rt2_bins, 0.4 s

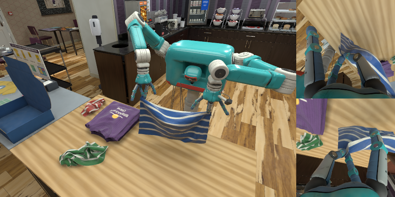R 505 -149 1130, 16 10 -98, 37 91 16, 0, tips 0 -7 125, 75 0 122, 0 5 127, -75 0 122. L 451 184 1115, 0 0 -100, 98 20 -1, 0, tips 0 2 123, 85 0 118, 0 -11 123, -76 0 122. Base. Camera 1112 249 1590, -71 -44 -55, -51 86 -2

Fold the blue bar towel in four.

0 126 129 129 128 130 127 255 128 128 128 128 128 128 128 128 128 128 128 128 127 134 135 128 128 119 255 128 128 128 128 128 128 128 128 128 128 128 128 128 128 128
